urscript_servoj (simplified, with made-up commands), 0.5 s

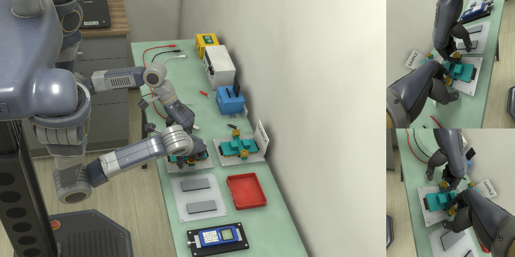R joints -78 10 71 104 14 -79 -39, 420 -47 901, 0 0 -100, 70 71 0, 24, tips 15 18 124, 16 71 125, 6 43 74, -10 40 66, -21 39 60. L joints 37 5 -54 105 20 -75 -26, 416 51 901, 0 -1 -100, -71 71 0, 27, tips 15 -19 124, 15 -78 125, 6 -44 74, -10 -40 66, -21 -40 59. Torso joints 675. Base. Camera 154 -872 1957, 22 66 -72, 97 -22 9
right: servoj([-1.3698, 0.1809, 1.2389, 1.8214, 0.2364, -1.3747, -0.6845])
right: rq_move(191)
right: set_thumb([0.015, 0.018, 0.124])
right: set_index([0.016, 0.071, 0.125])
right: set_middle([0.006, 0.043, 0.074])
right: set_ring([-0.010, 0.040, 0.066])
right: set_little([-0.021, 0.039, 0.060])
left: servoj([0.6391, 0.0816, -0.9415, 1.8405, 0.3545, -1.3024, -0.4553])
left: rq_move(183)
left: set_thumb([0.015, -0.019, 0.124])
left: set_index([0.015, -0.078, 0.125])
left: set_middle([0.006, -0.044, 0.074])
left: set_ring([-0.010, -0.040, 0.066])
left: set_little([-0.021, -0.040, 0.059])
set_torso([0.675])
set_base([0.000, 0.000, 0.0000])

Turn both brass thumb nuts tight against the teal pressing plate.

right: servoj([-1.3836, 0.0378, 1.2755, 1.8806, 0.3619, -1.3797, -0.6626])
right: rq_move(183)
right: set_index([0.014, 0.077, 0.125])
left: servoj([0.6972, 0.0903, -0.8742, 1.8287, 0.4224, -1.3407, -0.5716])
left: rq_move(188)
left: set_index([0.015, -0.073, 0.125])
left: set_ring([-0.010, -0.041, 0.066])
set_base([0.000, 0.000, -0.0003])
